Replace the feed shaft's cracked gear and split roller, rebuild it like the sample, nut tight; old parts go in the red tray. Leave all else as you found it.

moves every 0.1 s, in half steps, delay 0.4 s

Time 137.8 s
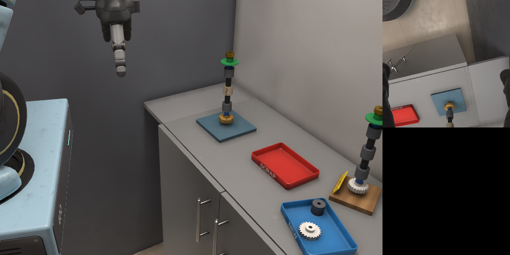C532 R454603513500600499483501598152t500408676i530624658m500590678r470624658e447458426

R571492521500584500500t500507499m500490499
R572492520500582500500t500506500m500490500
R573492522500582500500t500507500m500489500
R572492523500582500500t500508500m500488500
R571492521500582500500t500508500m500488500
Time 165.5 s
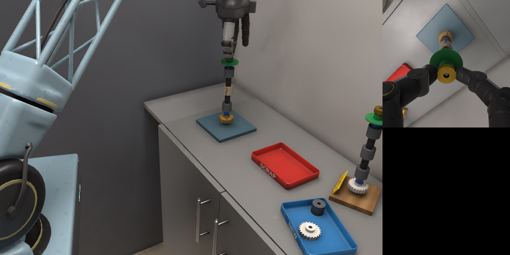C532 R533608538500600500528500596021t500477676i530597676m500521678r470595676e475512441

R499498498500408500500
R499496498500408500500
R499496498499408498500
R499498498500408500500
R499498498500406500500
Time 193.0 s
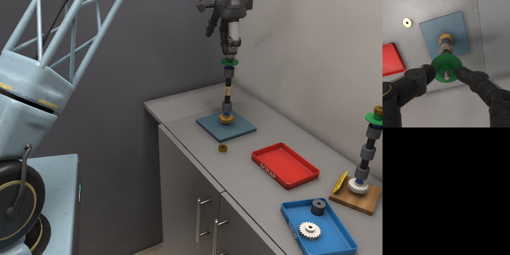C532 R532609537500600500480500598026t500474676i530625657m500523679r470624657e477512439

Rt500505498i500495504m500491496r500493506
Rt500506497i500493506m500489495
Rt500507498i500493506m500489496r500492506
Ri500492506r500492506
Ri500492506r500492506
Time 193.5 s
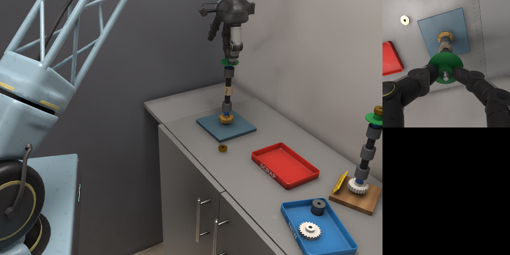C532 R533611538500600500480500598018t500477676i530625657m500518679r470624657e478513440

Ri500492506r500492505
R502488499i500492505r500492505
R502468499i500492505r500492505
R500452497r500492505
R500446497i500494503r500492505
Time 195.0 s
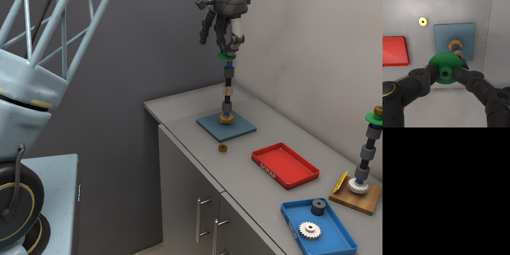C532 R529603524500600500454500589016t500478676i530596675m500517678r470597676e475501427

R504590436500480500500
R503588435500484500500e515502490
R503590435499488498500
R500588435499490498500
R498588436500490500500
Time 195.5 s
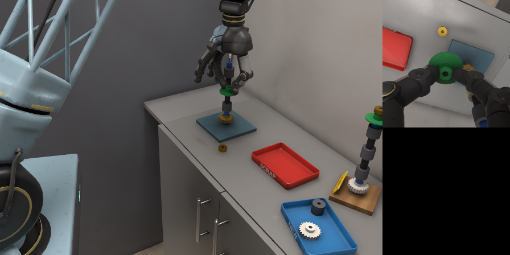C532 R531625508500600500426500567016t500478676i530594676m500517678r470595676e481500420

R501590436500490500500
R499592449500492500500
R499592464
R499582483500498500500
R500560494
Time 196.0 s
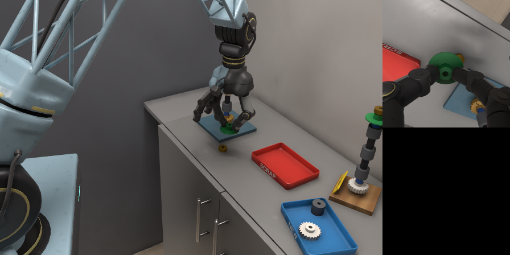C532 R531647492500600500419500558016t500478676i530594676m500517678r470595676e486502418

R500534497
R499514498
hold
hold
hold
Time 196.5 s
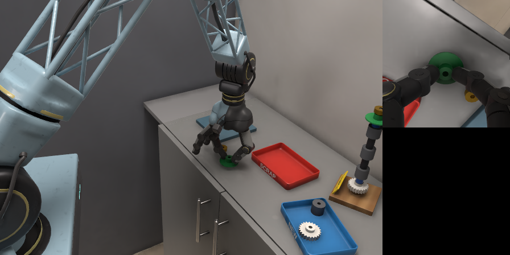C532 R531667484500600500416500555016t500478676i530594676m500517678r470595676e493509422

Rt500505498m500492497
R500500500t500502499m500497499
Rt500499500m500501500
hold
Rt500499500m500501500
R500498500t500499500m500501500
R500486500t500497500m500503500
R500468500t500493500i500510495m500507500r500510495
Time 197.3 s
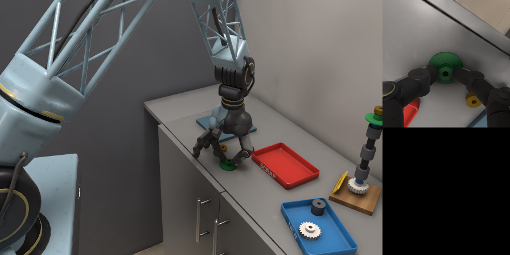C532 R531670484500600500416500555018t500477676i530594676m500519678r470595676e494510422

R498438507500504500500t500491500i500517491m500510500r500517491
R493414519500510500500t500493500i500517491m500508500r500521487
R484402543500520500500t500496500i500516490r500519487
R473406564500528500500t500499500i500514490r500513489e445472510
R469414578500534500500i500512491r500509493e446480522
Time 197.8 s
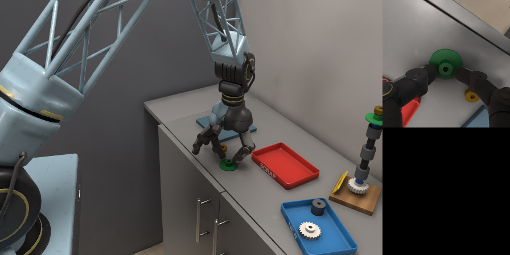C532 R531666484500600500416500555027t500473676i530598674m500523678r470599675e493509421

R469416581500536500500r500505496e451486526
R471414580500538503500i500504496e458490525
R471414580501538502500r500501499e461494525
R469416581500536500500
R468416580500536500500
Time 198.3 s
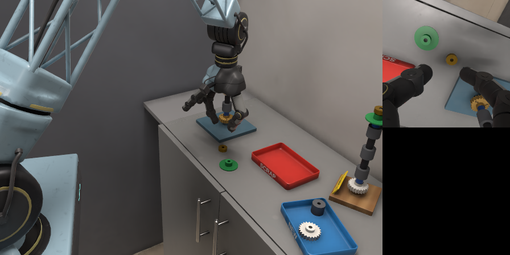C532 R526643498500600500430500571038t500468676i530622659m500530678r470623659e481501420

R469416581500536500500r500502498
R472416581500536500500r500503497
R485424575500532500500
R502438567501528502500
R524466547501518502500
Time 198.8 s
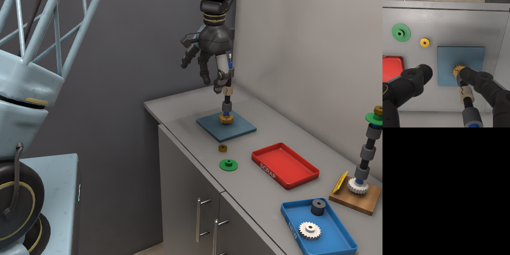C532 R518622518500600500457500590038t500468676i530624657m500530678r470622659e471499426

R540488529500510500500
R533500511
R515502503
hold
hold
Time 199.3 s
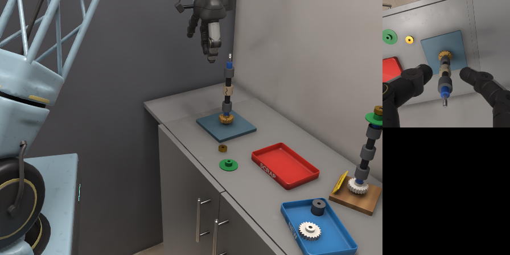C532 R518607534500600500479500598038t500468676i530625657m500530678r470622659e468503434

hold
R514508501t500504500m500496500r500503497
R528518505t500505500m500494500
R546534508t500505500
R553540510t500505500m500494500r500503497
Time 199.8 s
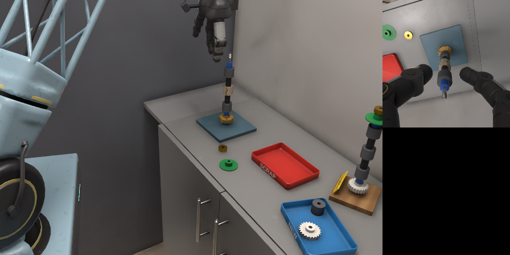C532 R521607535500600500480500598038t500468676i530625657m500530678r470622659e470506436

R549534508t500505500m500494500
R536526506t500505500m500494500
R518514503t500505500m500494500
Rt500505500m500494500
Rt500505500m500494500
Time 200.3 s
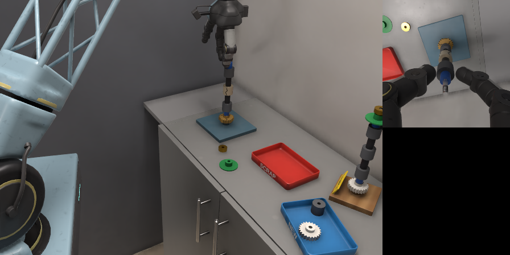C532 R530614537500600500479500598026t500474676i530625657m500523678r470621660e475511439

Rt500505500m500499499
Rt500502499i500499501m500495498r500503497
Rt500504498i500496504m500490496r500500499
Rt500505497i500493506m500487495r500495504
Ri500493506r500493505
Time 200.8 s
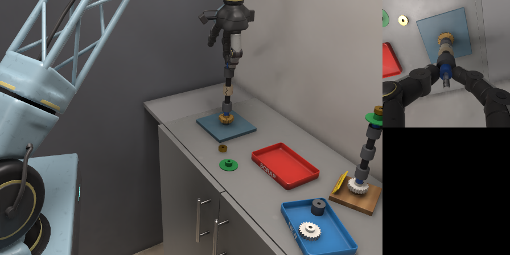C532 R533616538500600500479500598014t500480676i530625657m500517679r470621660e478515441

Rt500506498i500492506r500494505
R499490498i500492506r500496503
R499474498i500492506r500499501
R499456498i500492505
R500444497i500492505r500498501
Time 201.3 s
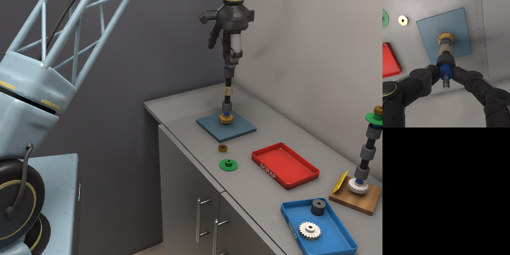C532 R533616538500600500479500598012t500480675i530619662m500516678r470614666e478514441

R500442497i500492505
R502448499i500492505
R490466501t500506498i500492504r500497502
R467492504500498500500r500496503
R446524507500490500500
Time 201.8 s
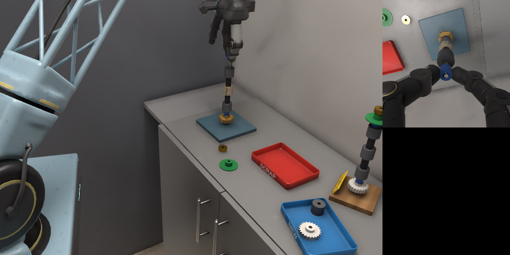C532 R533608538500600500479500598012t500481676i530606670m500516678r470608670e477513440

R436560507500480500500i500496501r500499500
R441588505500474500500i500497501r500503498e483502511
R451606504500470500500
R457610502500472500500
R460612500500480500500
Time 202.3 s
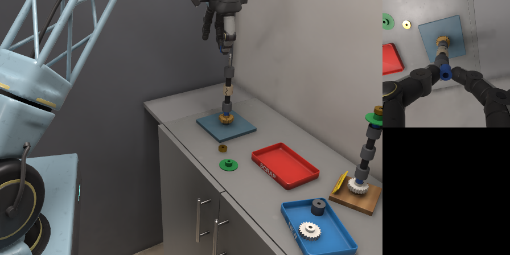C532 R526605538500600500475500597012t500480676i530597675m500516678r470605672e474510438

R459610498
R452608499501506502500
R448604500501520502500
R445604500500534500500
R450602500500536500500
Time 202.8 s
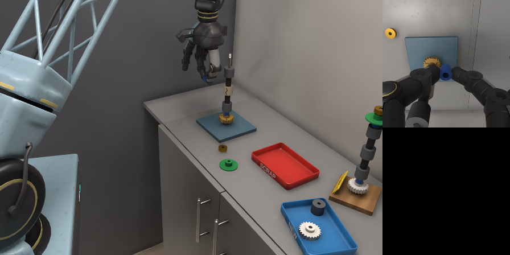C532 R515632539500600500456500590012t500480676i530595676m500516678r470606672e473513442

R463604500502528499500
R483592499502516499500e491538536
R492568499e498530525
R497536500e502518514
R500514497e504508505
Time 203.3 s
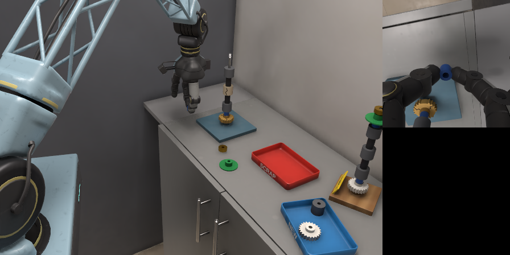C532 R503656539500600500473500596012t500480676i530595676m500516678r470606672e469520451

Re501502502
hold
hold
hold
R500500500t500505498m500492497r500502499
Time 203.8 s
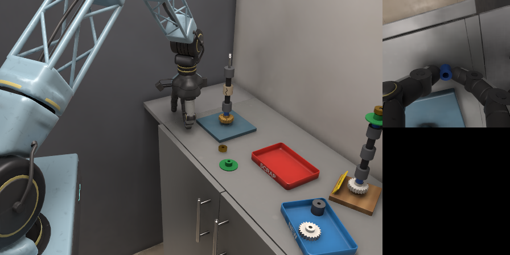C532 R500671539500600500480500598012t500480676i530595676m500516678r470606672e469526457

R500502500t500502499m500497499r500501500
Rt500499500m500501500
hold
Rt500499500m500501500r500499500
R500496500t500499500
R500486500t500496500m500503500
R500468500t500493500i500510495m500508499r500508495
R503436497t500490500i500517491m500510500r500512493
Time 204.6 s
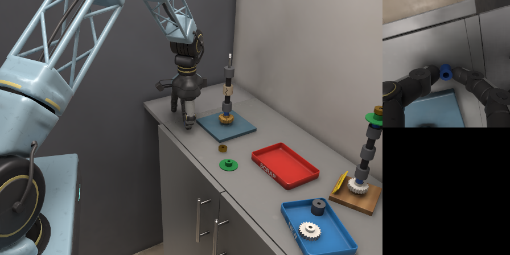C532 R500671539500600500480500598015t500479676i530595676m500518679r470606672e469526457

R506408495t500488500i500517491m500512500r500519487
R515390490t500488500i500516490m500512500r500512492
R524386488t500490500i500514490m500510500
R530384485t500495500i500512491m500506500r500506495
R530384485r500508493
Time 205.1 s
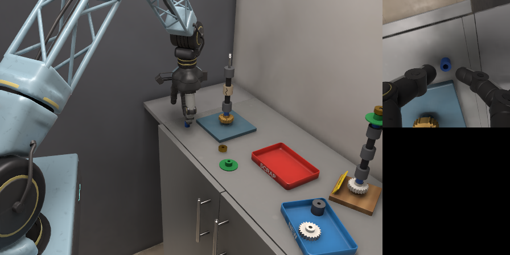C532 R501663539500600500480500598030t500472676i530606671m500525678r470608670e468523454

R528384487t500499500r500507494e492460460
R532386486i500501499e493466464
R542396488i500502498e502476472
R552412493r500501499e513490481
R555448500e520506496
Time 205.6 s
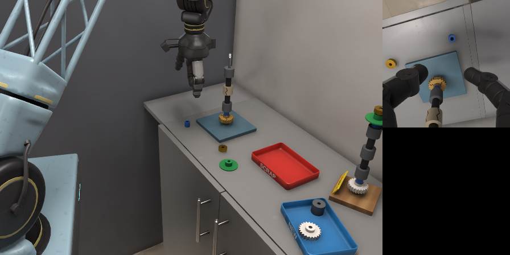C532 R506637536500600501480499598051t500462676i530623658m500536678r470620661e467510443

R552480506e522518508
R535498504
hold
hold
hold
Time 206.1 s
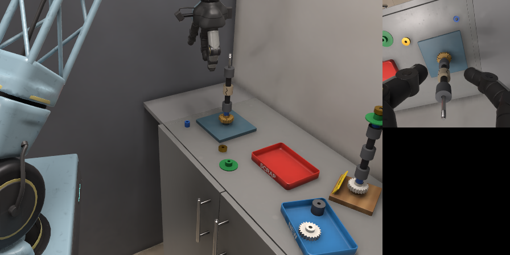C532 R518613534500600500480500598052t500461676i530623659m500536678r470624657e468505436

hold
R513510502t500504500i500502498m500496500
R528520505t500505500m500495500
R546534508t500505500m500495500
R555538509t500505500m500495500
R546534508t500505500m500495500
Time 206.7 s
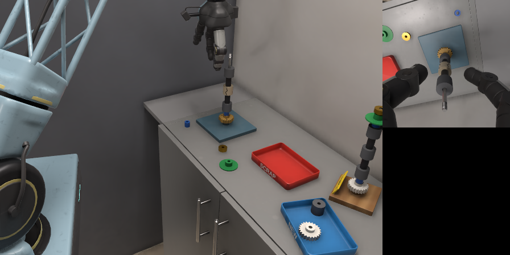C532 R521613535500600500480500598052t500461676i530623659m500536678r470624657e470507437

R535526507t500505500m500495500
R518514503t500505500m500495500
Rt500505500m500495500
Rt500505500m500495500
Rt500505500m500495500
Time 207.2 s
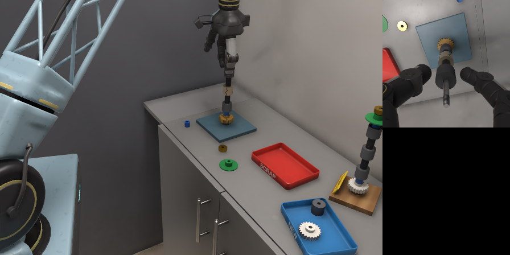C532 R530620537500600500480500598040t500467676i530622660m500530678r470624657e477514442

Rt500502500m500499500
Rt500502499i500502498m500495498r500499501
Rt500505498i500499501m500490496r500493506
Rt500506498i500494505m500488496
Rt500507498i500491507r500492506
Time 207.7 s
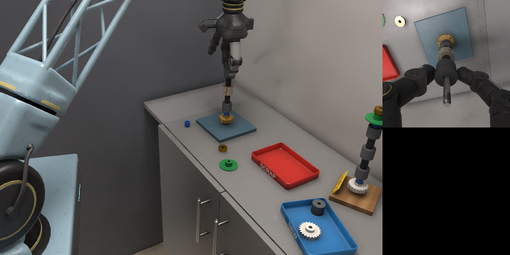C532 R533622537500600500480500598028t500473676i530622660m500524678r470624657e478516443

R499484498i500491507r500492506
R499460498i500492505r500492506
R500434500i500493504r500492505
R502422499i500495503r500492505
R500420500i500492505r500492505
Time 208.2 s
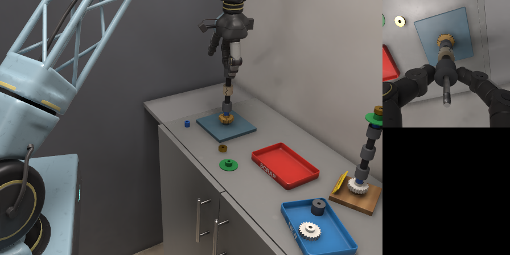C532 R533622538500600500480500598025t500474676i530617664m500523678r470618663e478516443

R499424498i500492505r500492505
R488446492498496501500r500492505
R470478481498490501500
R451512470500478500500
R436546462500464500500
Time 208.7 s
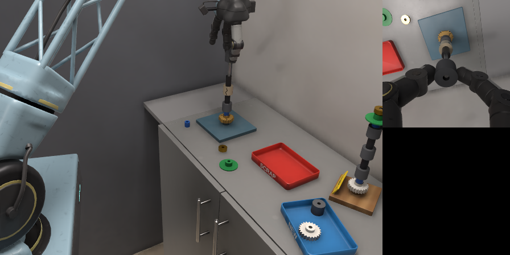C532 R534608538500600500480500598025t500474676i530606671m500523678r470606670e476512440

R439576465500454500500
R452602475498452501500
R463612484500454500500e506510510
R465616490500460500500
R461612488500464500500
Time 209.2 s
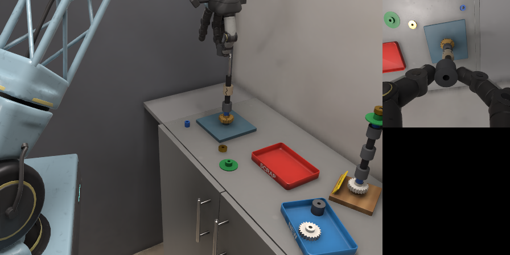C532 R525605532500600500466500594025t500474676i530600675m500523678r470598675e472505434

R458610488500466500500
R458612488500468500500
R457610489500468500500
R461610488500474500500
R472608492502482499500
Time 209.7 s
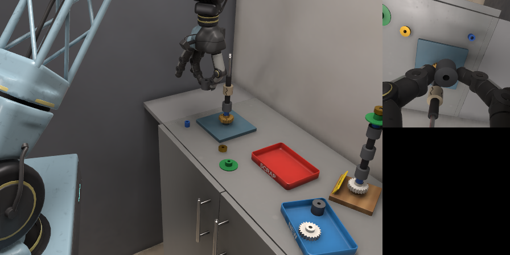C532 R514632528500600500434500575025t500474676i530600675m500523678r470598675e474507435

R485596494503490500500
R493570498
R500538500
R500514500500500500500
hold
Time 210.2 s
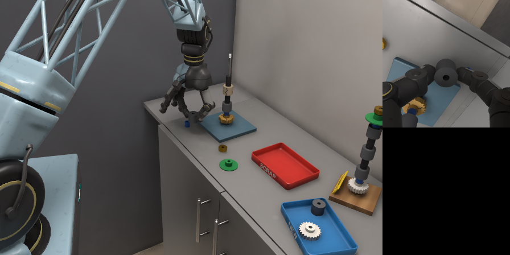C532 R505660525500600499418500557025t500474676i530600675m500523678r470598675e477515442

hold
hold
hold
R500500500t500503499m500495499
R500502500t500499500m500499500
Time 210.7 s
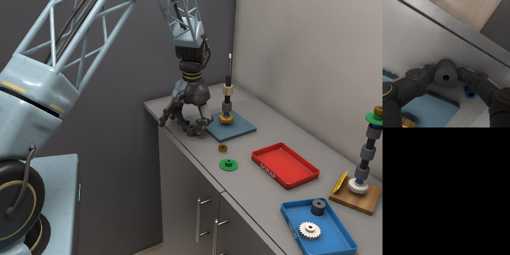C532 R504670525500600500417500555025t500474676i530600675m500523678r470598675e479520446

Rm500501500
Rt500499500
Rt500499500m500501500
R499498498t500499500m500501500
R499488498t500495500i500502499m500505500r500502499
R502474499t500492500i500513492m500508500r500514492
R503446500500502500500t500493500i500518488r500515491e484472485
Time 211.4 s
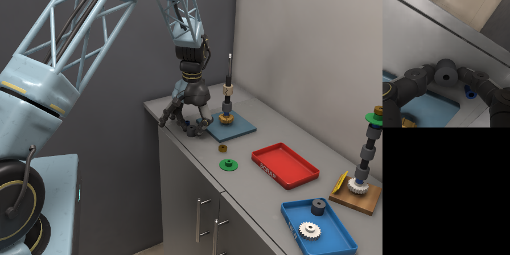C532 R504670525500600500417500555028t500473676i530600675m500524678r470598675e480520446

R504424502500508500500t500496500i500517488r500514491
R508404509500526500500i500512491r500507495
R514398514500542500500i500509493r500513489
R520396520498554501500i500506495r500511491
R522396520498558501500
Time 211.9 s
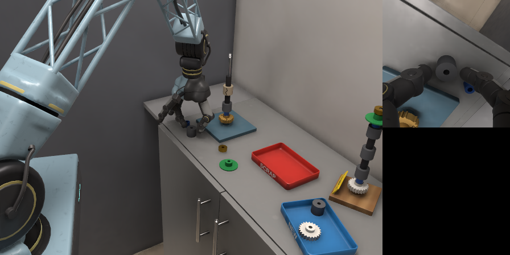C532 R504665525500600500417500555041t500467676i530610669m500531678r470609670e478517444

R524396522500560500500
R525400521500560500500i500501499r500503497
R534412521500552500500
R548432522498542501500
R552464519498526501500r500503497
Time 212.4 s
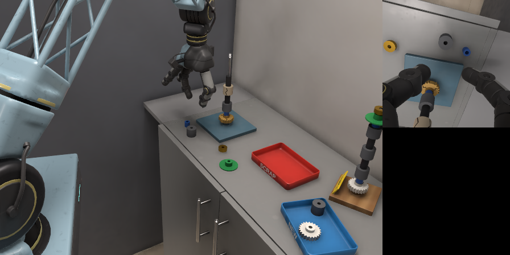C532 R508640529500600500441500581044t500466676i530624658m500533679r470621660e471508438

R547488512500512500500i500502498
R528502505r500505496
R511500501
R502500499500500500500r500503497
hold
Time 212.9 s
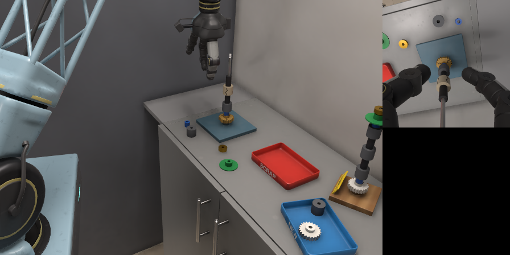C532 R517621534500600500479500598044t500466676i530623659m500533678r470621660e469507439

hold
hold
R511510501t500502500i500502498m500497500
R525520505t500505500m500494500
R545534509
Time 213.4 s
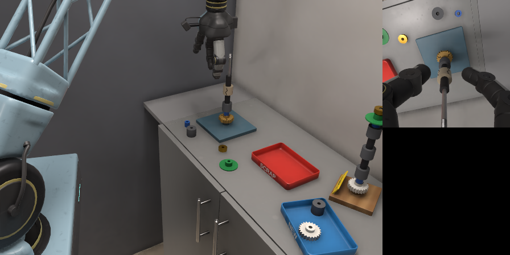C532 R521621535500600500480500598044t500466676i530623659m500533678r470625657e471509439

R553538510t500505500m500494500
R549536508t500505500m500494500
R536526506t500505500m500494500
R518514503t500505500m500494500
Rt500505500m500494500
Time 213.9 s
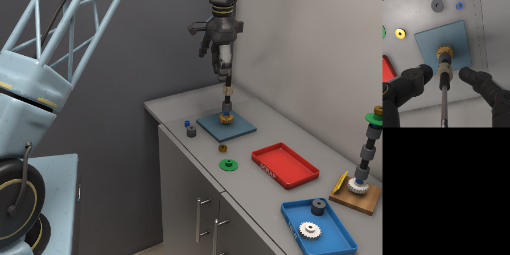C532 R527625536500600500480500598035t500469676i530622660m500528678r470625656e474513441

Rt500505500m500494500
Rt500505500m500494500
Rt500505500m500494500
Rt500505500m500498499
Rt500501499m500496498r500499501
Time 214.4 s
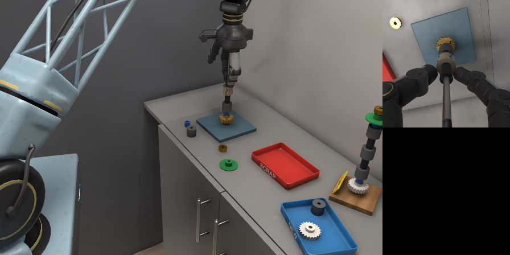C532 R533630538499600500480500598020t500476676i530622660m500519679r470625656e479519444

Rt500504498i500501499m500491496r500496503
Rt500506497i500496503m500487495r500493506
Ri500492506r500493506
Ri500492506r500492506
R500484500i500495504r500492506
R500460500i500498501r500492506e486488496
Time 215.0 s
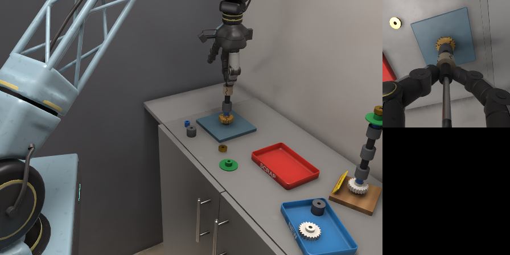C532 R533630538500600500480500598013t500480676i530621660m500516678r470623658e479518444

R499434498r500492505
R499420498r500492505
R502414499i500502498r500492505
R502414499r500492505
R499420498r500492505
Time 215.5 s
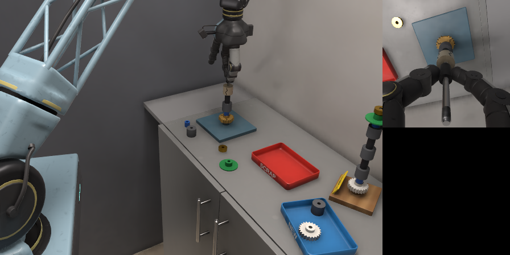C532 R533627538500600500480500598012t500480675i530608670m500515678r470613666e478517444

R500426497
R491448505499504498500
R477480517500510500500
R455520530500518500500
R442552536500524500500
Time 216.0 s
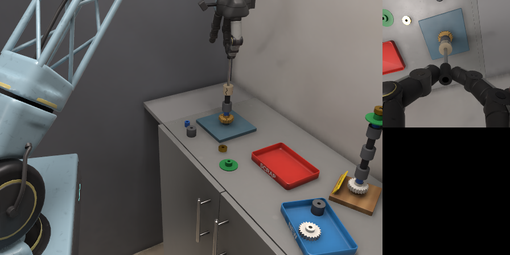C532 R533605538500600500480500598012t500480675i530602674m500515678r470600674e475512440

R436576536500524500500
R439590530500522500500
R445596525500520500500
R447596524500520500500
R447596527501522502500
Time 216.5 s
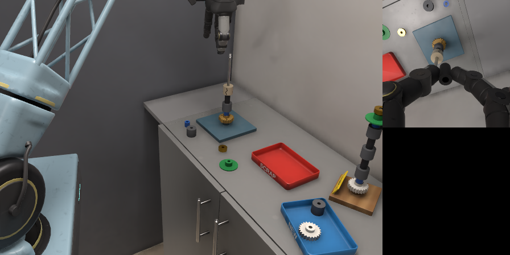C532 R526605542500600500491500600012t500480675i530602674m500515678r470598676e471512443

R445596528501526502500
R443592532500532500500
R439590536502538499500e460540549
R437588540502544499500
R436584541503546500500
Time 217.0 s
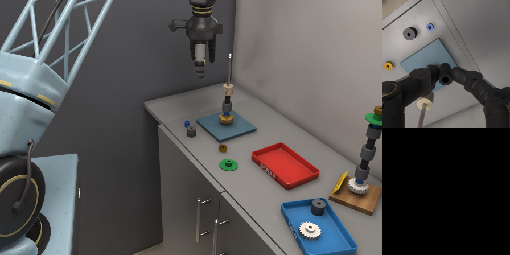C532 R512628549500600500510500600012t500480675i530602674m500515678r470598676e466518451

R447586537501542502500
R463592524500528500500
R482584513500516500500
R493562504
R500534500
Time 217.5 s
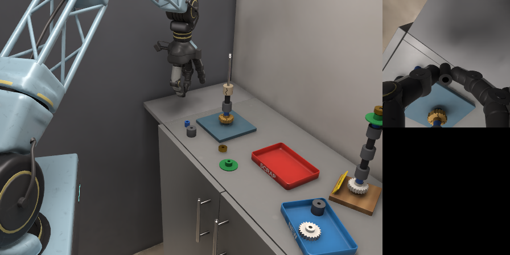C532 R497651559500600500543500590012t500480675i530602674m500515678r470598676e457529463

hold
R500502500
hold
hold
Rt500503499i500503498m500495498
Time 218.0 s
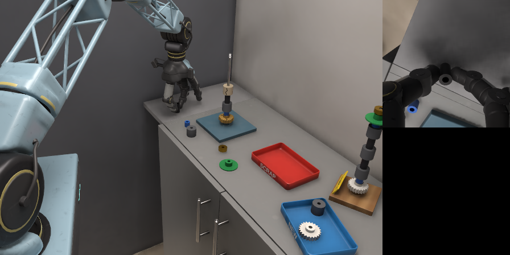C532 R491669562500600499555501583012t500480675i530602674m500515678r470598676e455540470

R500500497t500499500i500501500m500499500
Rm500501500
R500500500t500499500
Rt500499500m500501500
R500498500t500499500m500501500r500502499
R500488497t500494500i500505497m500506500r500506497
R500470497t500491500i500513491m500510499r500514491
